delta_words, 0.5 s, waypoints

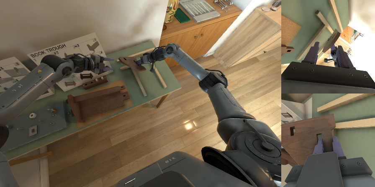R -22 616 495, -73 66 19, 65 57 51, 28. L -197 503 398, 55 66 52, 25 -72 65, 50. Base. Camera 704, 0 93 36, 100 0 0

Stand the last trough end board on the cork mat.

R right 0 tipaway 0 close 28 L right 24 down 9 away 36 tipaway 14 cw 15 tipleft 5
